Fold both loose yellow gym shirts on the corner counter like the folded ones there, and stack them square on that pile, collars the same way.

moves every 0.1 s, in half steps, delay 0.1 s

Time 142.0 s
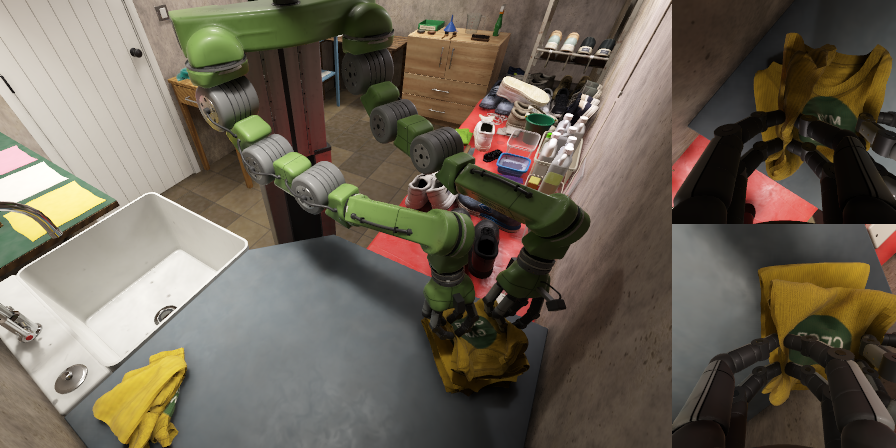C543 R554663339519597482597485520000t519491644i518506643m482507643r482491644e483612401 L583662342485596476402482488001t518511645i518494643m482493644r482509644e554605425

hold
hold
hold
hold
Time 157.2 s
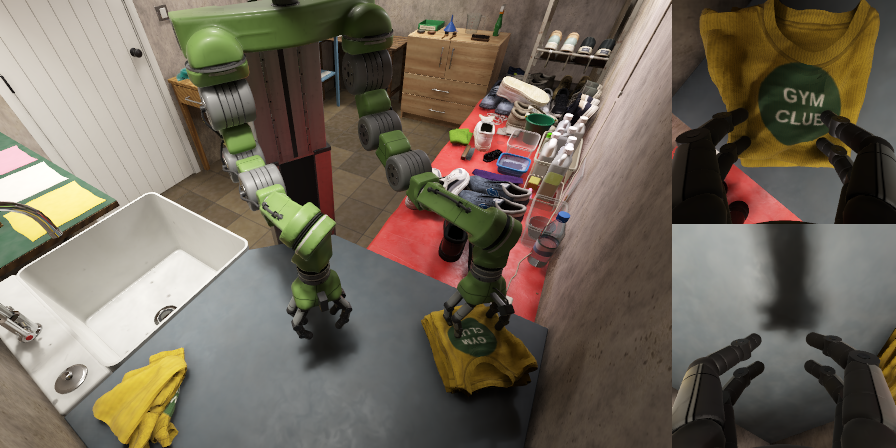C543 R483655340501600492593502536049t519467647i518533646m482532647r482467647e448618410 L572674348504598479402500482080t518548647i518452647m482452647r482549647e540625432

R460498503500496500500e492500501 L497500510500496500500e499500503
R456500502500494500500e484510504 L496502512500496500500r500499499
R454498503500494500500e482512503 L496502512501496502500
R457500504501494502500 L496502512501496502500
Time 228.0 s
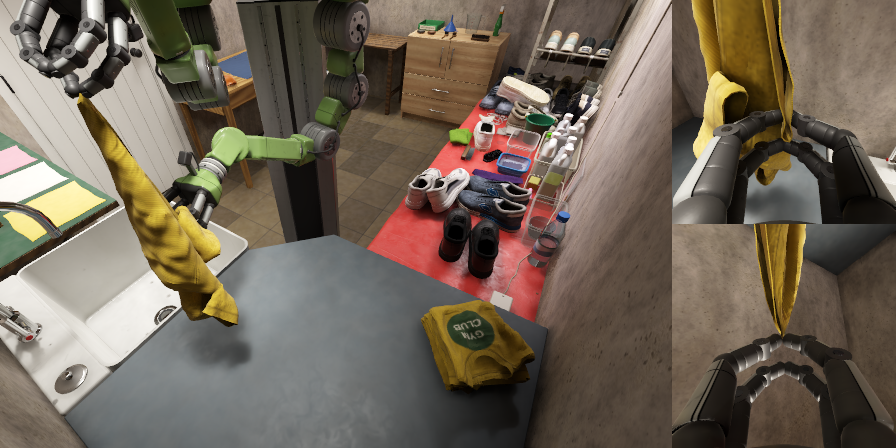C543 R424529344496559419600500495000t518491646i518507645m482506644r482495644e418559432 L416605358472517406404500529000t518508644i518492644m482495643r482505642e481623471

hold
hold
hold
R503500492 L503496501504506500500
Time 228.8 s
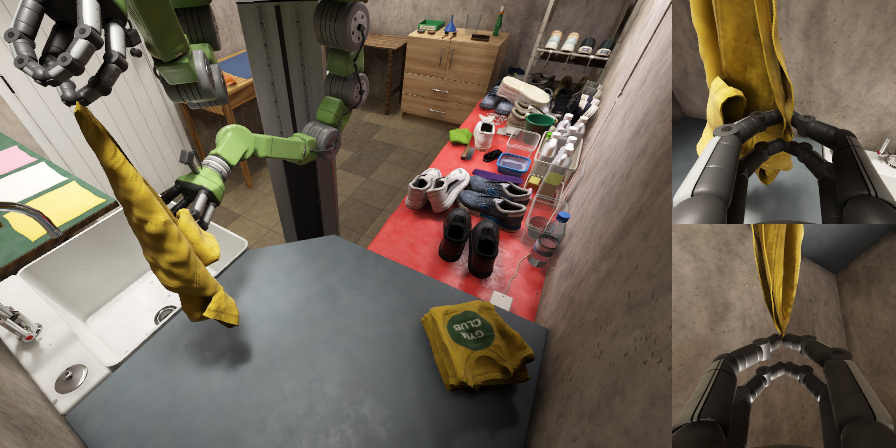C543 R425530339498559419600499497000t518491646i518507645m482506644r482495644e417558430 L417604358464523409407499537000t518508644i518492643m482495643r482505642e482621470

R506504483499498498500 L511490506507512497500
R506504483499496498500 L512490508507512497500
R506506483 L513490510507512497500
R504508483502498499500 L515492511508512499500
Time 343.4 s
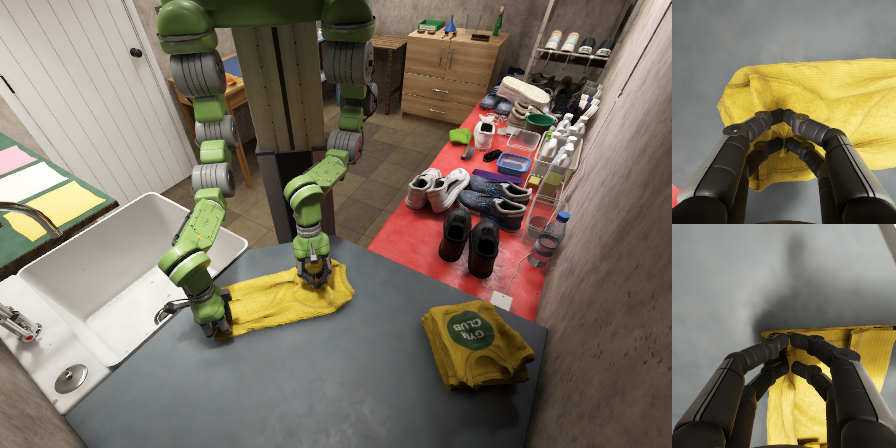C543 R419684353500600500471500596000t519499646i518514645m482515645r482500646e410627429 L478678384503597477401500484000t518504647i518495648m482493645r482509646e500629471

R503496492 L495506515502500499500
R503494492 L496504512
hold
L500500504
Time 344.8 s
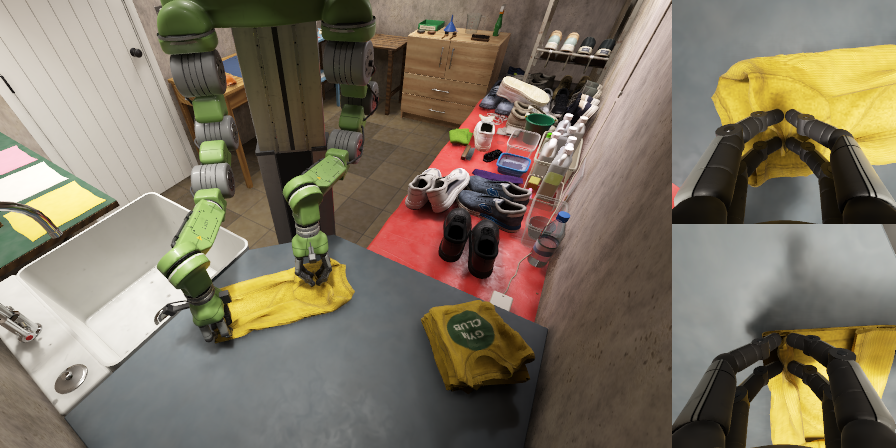C543 R419684352500600500471500596009t519487646i518512646m482512646r482489646e411626429 L477679387504597478401500484004t518510646i518490646m482489646r482511646e500629473

R500498506t500498500i500503500m500503500r500497500 Lt500503500i500497500m500497500r500503500
R498500507t500496500i500506500m500507500r500495500 Lt500507500i500493500m500494500r500506500
R498500507t500499500i500503500m500503500r500498500 L500500504t500503500i500496500m500498500r500503500
R498500507t500495500i500506500m500506500r500495500 Lt500505500i500494500m500495500r500506500
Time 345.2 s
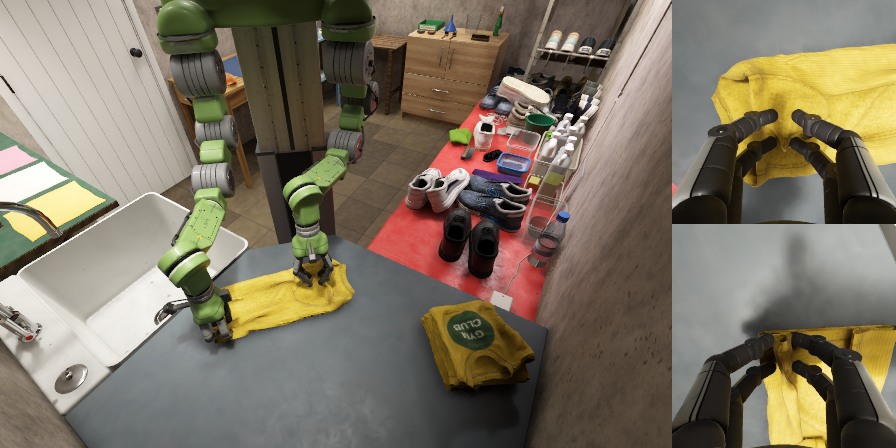C543 R419684353500600500471500596021t519481647i518518647m482518647r482482646e410627430 L477679387504597478401500484016t518517646i518484646m482483647r482516646e500629473

R498500507t500498500i500502500m500502500r500498500 L501496502m500497500r500503500
R496500512t500496500i500504500m500504500r500496500 L501486502501502502500t500504500i500496500m500496500r500504500
R494498517t500498500i500502500e498500505 L503474501503502501500i500497500m500497500r500503500e498498490
R495496521t500498500i500503500m500503500r500497500e497502514 L503470501t500502500m500497500r500503500
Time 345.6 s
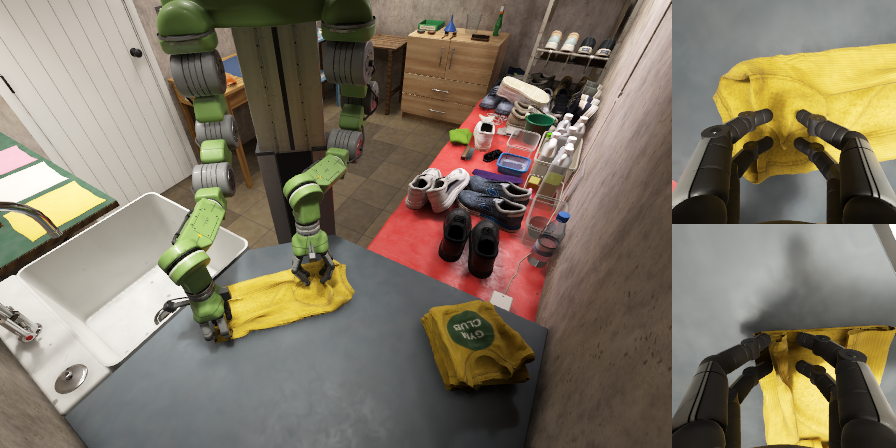C543 R418684355500600500471500596030t519477647i518523647m482523647r482477647e410627432 L477677387503598479401500485027t518522646i518479646m482479647r482521646e500628472

R495496521t500498500m500502500r500498500e498506516 L503468501503502501500t500502500i500497500m500497500r500503500
R495496521i500502500m500502500 L504470500504502500500
R497496520t500498500i500502500m500502500r500498500 L508468499t500502500i500497500m500498500r500502500
R498490518500506500500 L512468498504502500500
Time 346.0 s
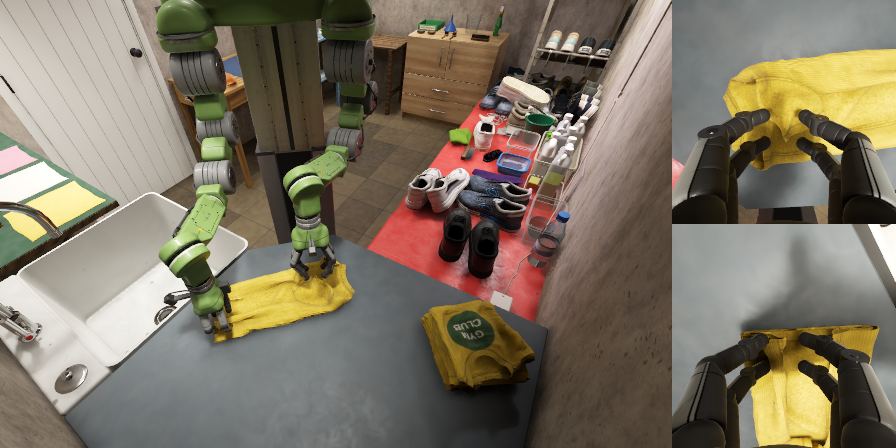C543 R417683359500600500471500596034t519475647i518525647m482525647r482475647e409629436 L478670387503598481401500486032t518524646i518476646m482476647r482524647e500625470

R501484519500512500500t500498500i500502500m500502500r500498500 L516468496506504500500t500503500i500498500m500498500r500502500
R505476519502516499500 L525468492506504500500m500498500
R508470521502516499500t500498500i500502500m500502500r500498500 L535470491506504500500t500503500i500498500m500497500r500503500e502490478
R510462520501514502500 L542470488506506500500e504494471
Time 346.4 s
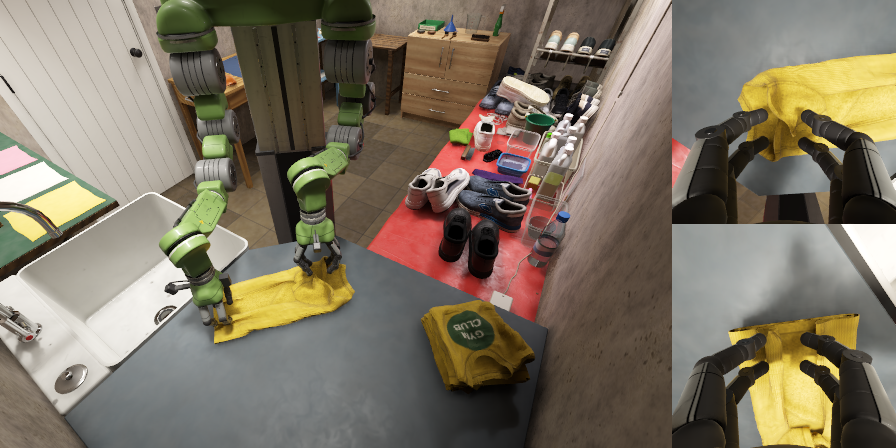C543 R418680363500600500480500598038t519473647i518527647m482527647r482473647e409628439 L482664385502599485401500489036t518526646i518474646m482474647r482526647e499622468

R514454520501514502500t500498500i500502500m500502500r500498500e503492503 L550468485506506500500t500502500i500497500m500498500r500502500e505490468
R518446519500514500500e504498499 L557468482506504500500e509484467
R521442520500514500500t500498500i500502500m500502500r500498500 L563468480506504500500t500502500i500497500m500498500r500502500
R522436519500514500500 L567468478506504500500m500498500
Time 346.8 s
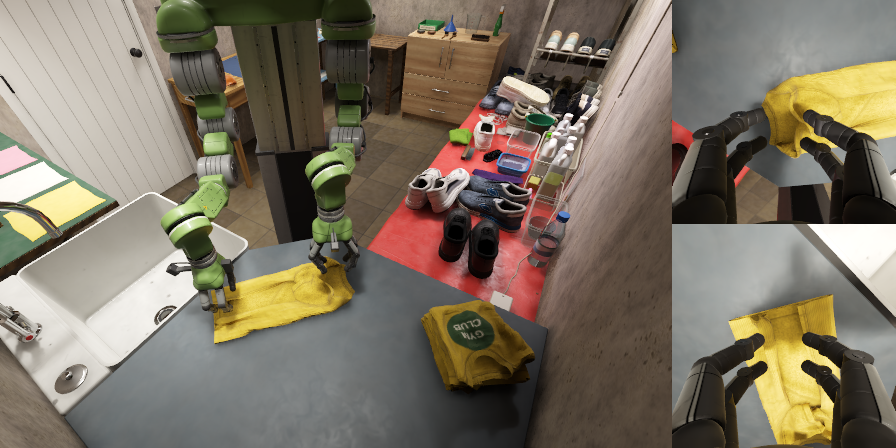C543 R421668367500600499492501600042t519471647i518529647m482529647r482471647e410626441 L495657381501600490400500493042t518529646i518471646m482472647r482528647e501619460

R522438519502514499500 L566470481506504500500i500499500
R513460512 L543480490
R504484505
hold
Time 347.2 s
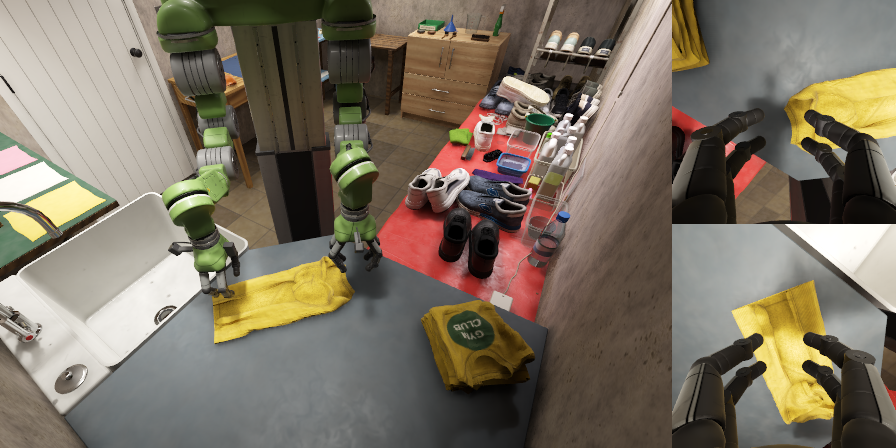C543 R425659370500600500498500600044t519470647i518530647m482530647r482470647e411622442 L505653378500600493400500495044t518530646i518470646m482470647r482529647e504615455

hold
hold
hold
R510500509500508500500 L496516495501498502500
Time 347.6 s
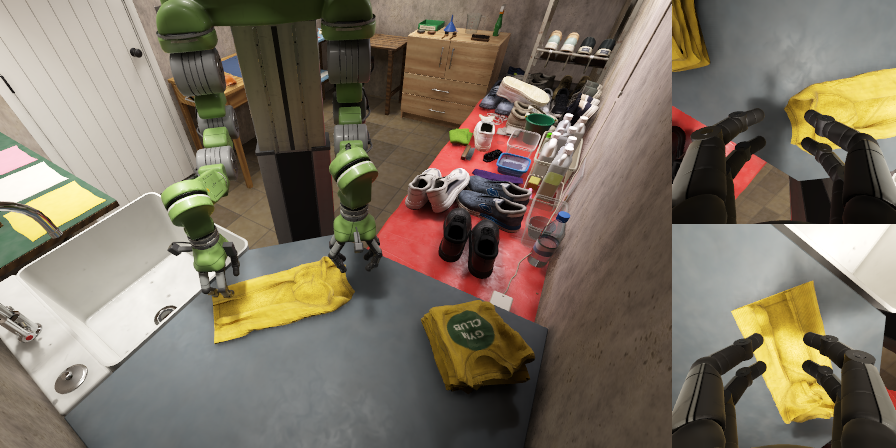C543 R424659369500600500498500600044t519470647i518530647m482530647r482470647e411621442 L504653378501600493400501495044t518530646i518470646m482470647r482529647e504615455

R519500516500516500500 L492532486500498504500m500501500r500499500
R524500523500520500500 L492536484500498504500t500499500i500501500r500499500
R527500524500522500500 L492534486500498504500r500499500
R532500526500526500500 L491536488500498504500r500501500
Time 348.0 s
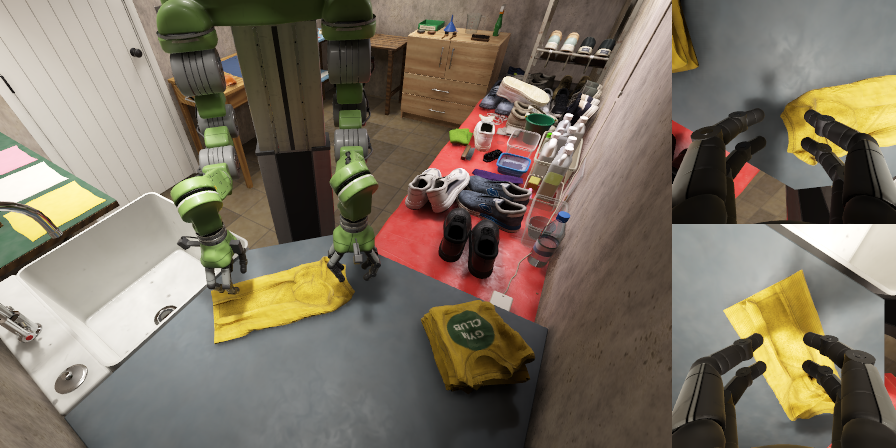C543 R429659373500600500512500599044t519470647i518530647m482530647r482470647e412623444 L502660374498600494400497493043t518529646i518470646m482471647r482529647e504618453

R532500528500528500500t500501500e505502507 L492534490500496504500m500501500r500499500e500522489
R538500530500528500500 L493532492500496504500r500499500
R538500532500530500500 L495530491498498505500r500499500
R538500532500532500500 L495530493500498506500
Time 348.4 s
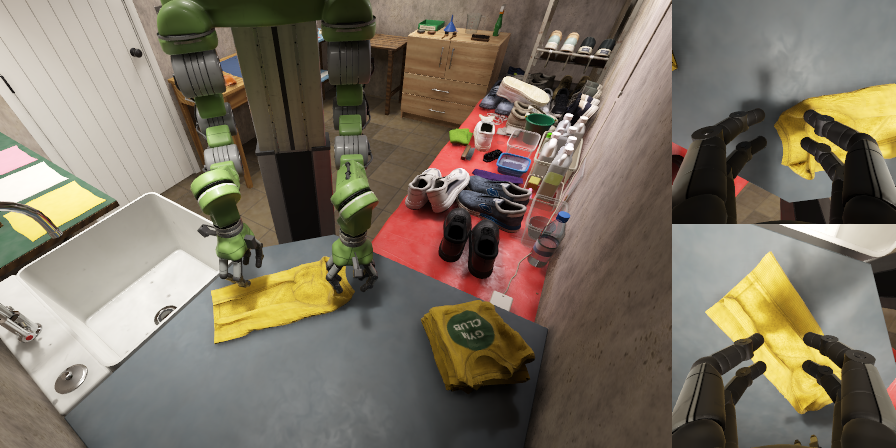C543 R436660379500600500531500595043t519471647i518530647m482530647r482470647e414624447 L501667372495600494401494491042t518529646i518471646m482472647r482528647e504621451

R541500533502534499500 L496530495500496506500t500499500i500501500
R541500533502534499500 L497530497500496504500t500497500i500505500m500506499r500495499
R539502534500532500500 L497528499500498504500t500499500i500501500m500501500r500499500
R541500533500532500500 L498526501499498503500m500499500r500501500
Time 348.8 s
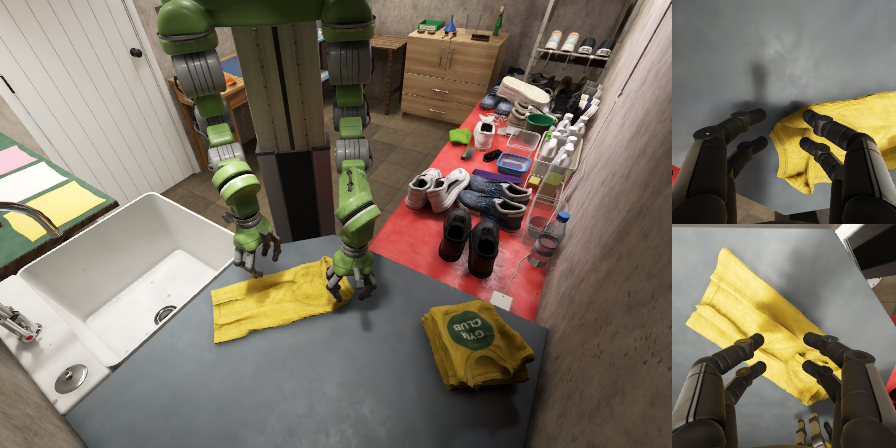C543 R446660386499600500556501583043t519471647i518530647m482530647r482470647e416625452 L500675371491599495401490489037t518527646i518473646m482475646r482526646e504625450

R539500534502532499500 L501526502
R536500531501530497500e502480516 L501526502498498501500e501510502
R535500529499528498500e502482516 L498524501499498503500e501514502
R532500526500526500500e505492509 L499522503499498503500
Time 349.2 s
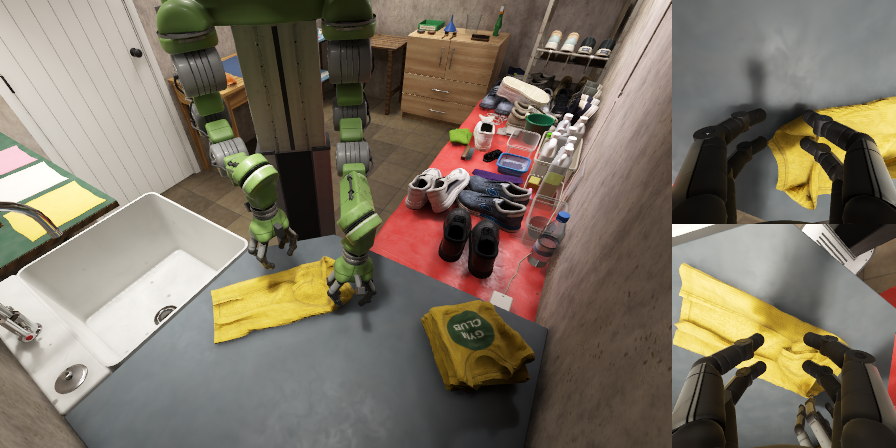C543 R453660392500600500572500570043t519471647i518530647m482530647r482470647e417624455 L500680370490599494401489488039t518528646i518472646m482472647r482528646e504626451

R529502525500524500500i500499500m500499500r500501500e504500505 L500524504
R525498520500520500500 L501520502498496501500
R520500518500516500500 L498520501
R511500511499510498500
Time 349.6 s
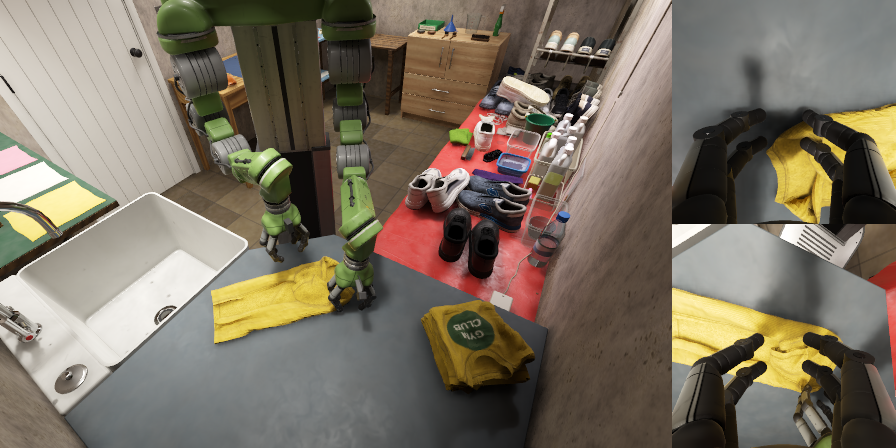C543 R460660397499600500582501557042t519471647i518529647m482529647r482471647e418623457 L500685371489599493402488485039t518528646i518472646m482472647r482528646e505629452

R502500506 L499502503500500500500
hold
hold
hold
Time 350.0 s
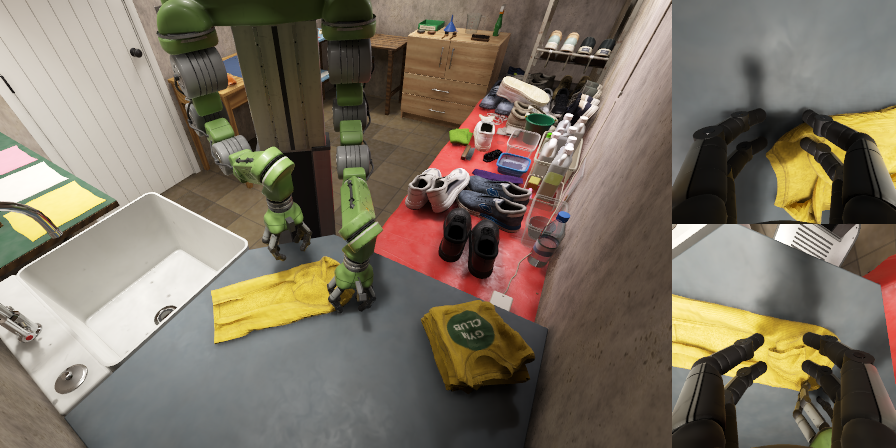C543 R461660398500600500584500554042t519471647i518529647m482529647r482471647e418623457 L500686371489599493402488485039t518528646i518472646m482473646r482528646e505630452

hold
L498500501
Lt500498500i500502500m500501500r500498500
L496500501t500497499i500505499m500505499r500495499
Lt500492498i500512497m500512497r500488497
L496500501t500486495i500521493m500522493r500479493
Lt500486496i500520493m500520493r500480493
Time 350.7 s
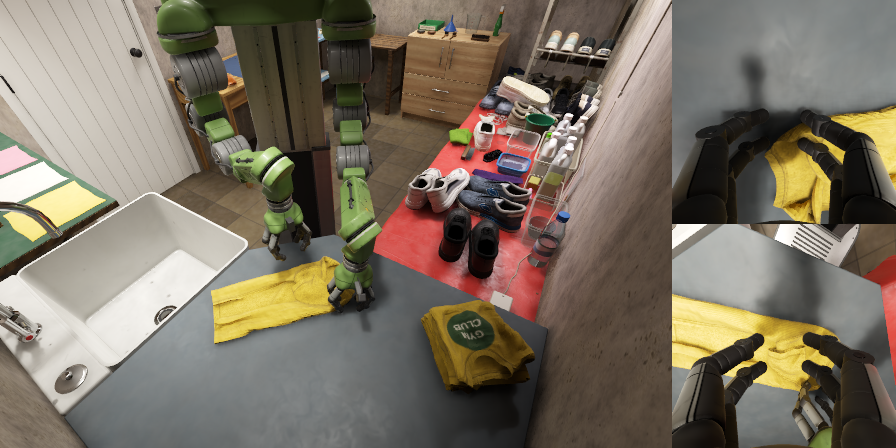C543 R461660398500600500584500554042t519471647i518529647m482529647r482471647e418623457 L500686371489599493402488485030t518524645i518477645m482477645r482523645e505630452

L496498501t500487496i500517494m500517494r500483494
Lt500506505i500489506m500488506r500511506
L498498501t500510505m500485507r500515507
L498498501t500508504i500489506m500489506r500511506
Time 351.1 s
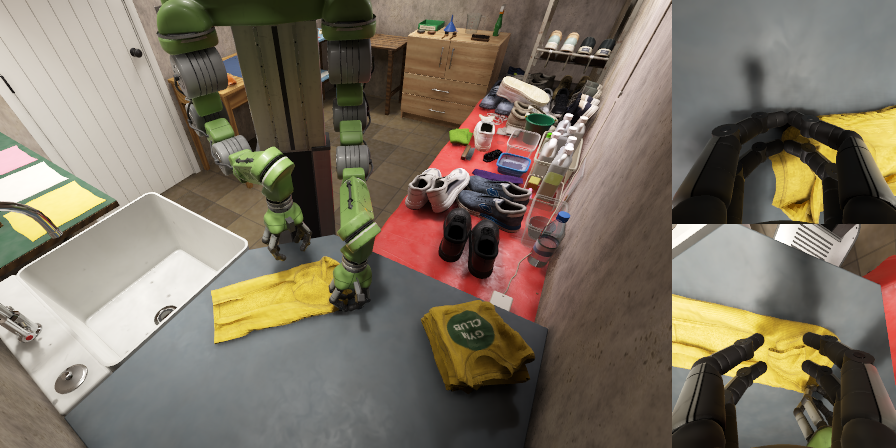C543 R461660398500600500584500554042t519471647i518529647m482529647r482471647e418623457 L499686370489599493402488485008t518514645i518490643m482488644r482512644e504630452

L496498501t500501501i500496502m500497502r500503502
L496500501t500498500i500501500m500503500r500497499
L496500501t500497499i500504499m500506498r500494498
L496500501t500493498i500511497m500512496r500488496
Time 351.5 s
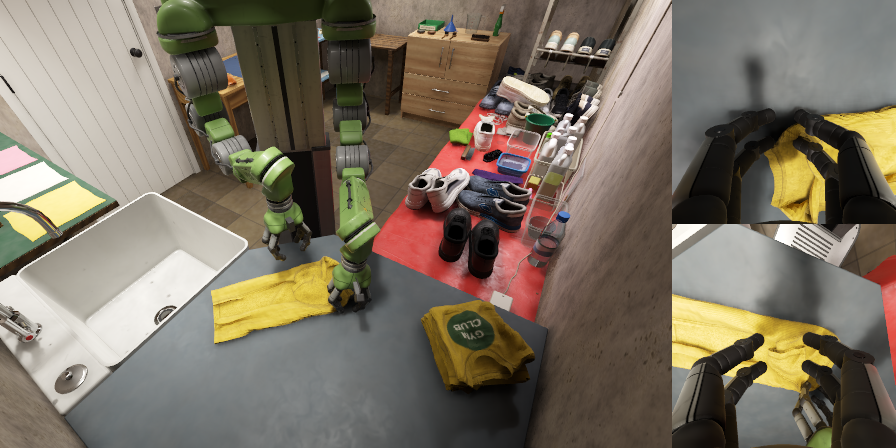C543 R461660398500600500584500554042t519471647i518529647m482529647r482471647e418623457 L499686370489599493402488485019t518518647i518482647m482481647r482518647e504630452

Lt500488495i500519492m500519492r500481492
L497498499t500486494i500521490m500520490r500479490
L496498500t500501502i500495503m500494503r500506503
Lt500502502i500497503m500501501r500499501
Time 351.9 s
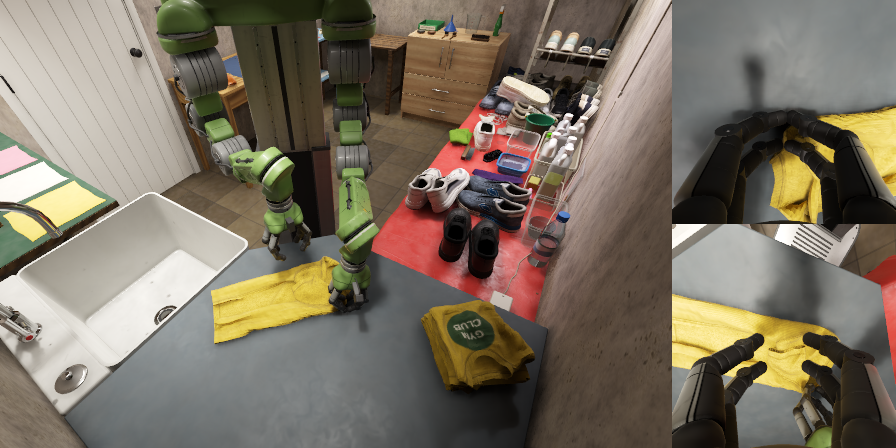C543 R461660398500600500584500554042t519471647i518529647m482529647r482471647e418623457 L498686370489599493402488485000t518508643i518497641m482492643r482508643e504629451

Lt500493497i500510496m500514494r500486494
L496498501t500499502i500500503m500501502r500500502
Lt500500502i500499503m500496502r500504502
Lt500499502i500500503r500504502
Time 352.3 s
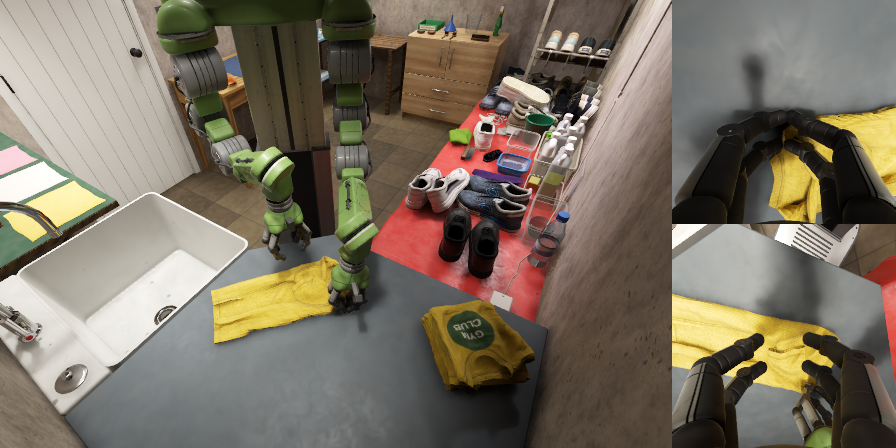C543 R461660398500600500584500554042t519471647i518529647m482529647r482471647e418623457 L498686370489599493402488485000t518509645i518496644m482492645r482508645e504629451

Lt500496500i500504500
Lt500495500i500505500
Lt500494500i500506499m500499500
Lt500494499
Lt500495498i500508497m500504499r500495499
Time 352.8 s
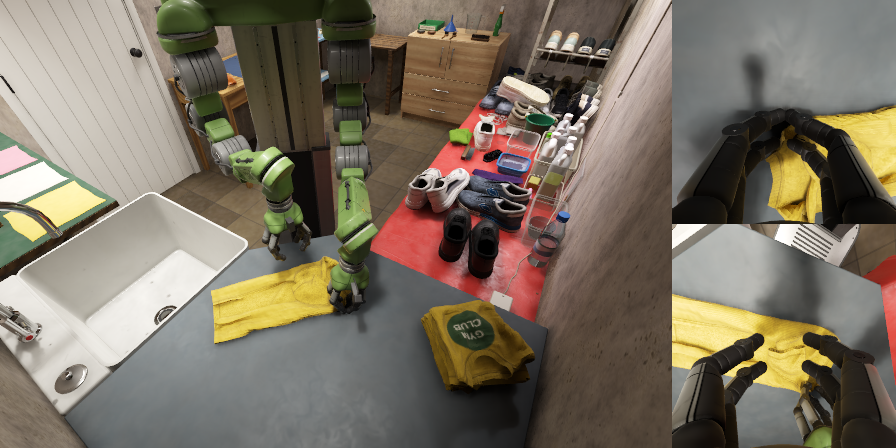C543 R461660398500600500584500554042t519471647i518529647m482529647r482471647e418623457 L497686370489599493402488485000t518507648i518494648m482488646r482512647e504629451

Lt500487493i500519490m500516494r500484493
Lt500478487i500532480m500527485r500473485
Lt500471481i500541469m500535477r500465476
Li500541469
Lm500535477
L501498502500502504500
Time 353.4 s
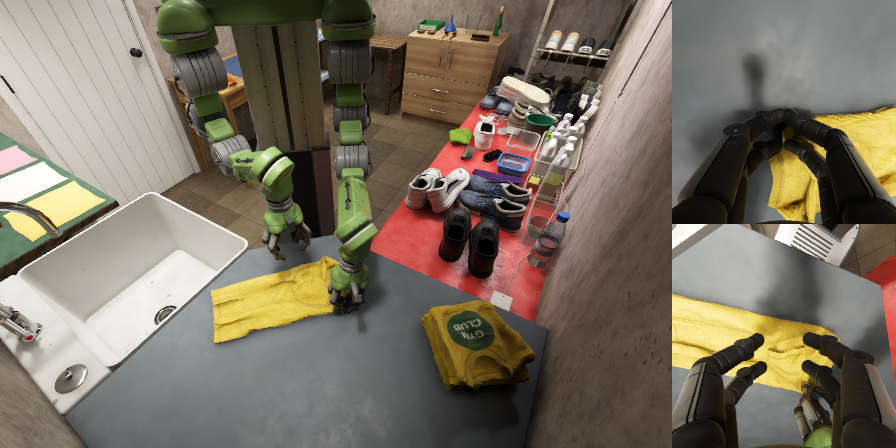C543 R461660398500600500584500554042t519471647i518529647m482529647r482471647e418623457 L497686370489599493402488485000t518504647i518495648m482492645r482507645e504629451

L501496502498506511500
R511500506500502500500 L501492502498510518500
R536502516500508500500e516494496 L501490502498512522500
R554504522500510500500e521494494 L503488501498512527500
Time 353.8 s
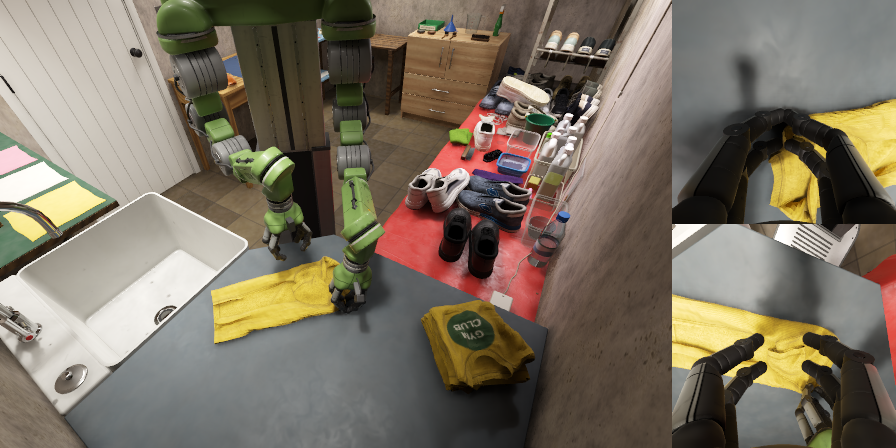C543 R461660398500600500584500554042t519471647i518529647m482529647r482471647e418624457 L497685370481598493403480490000t518504647i518495648m482492645r482507645e505629451

R557508525500512500500e522494496 L503490501497514531500e511498496
R552512525500512500500t500501500e520500496 L501490502497516531500e522502485
R549512522500512500500e520502496 L500488500498514529500e521498481
R544512519499512498500e519504495 L500488500498512527500m500534477e518494480
